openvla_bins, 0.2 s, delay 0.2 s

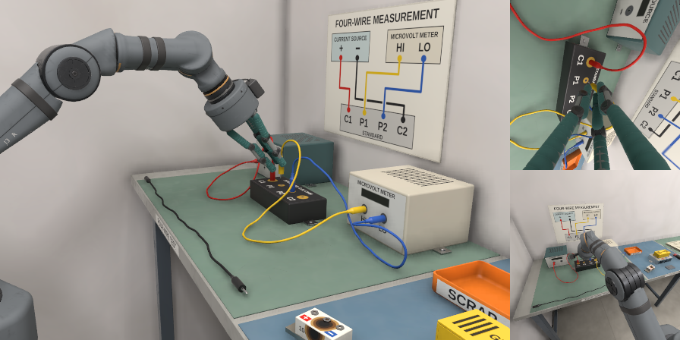R 46 -17 1029, 57 69 45, 2 -55 83, 14. Base. Camera 333, 0 -97 -24

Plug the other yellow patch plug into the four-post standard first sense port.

128 131 128 128 128 128 0 128 128 128
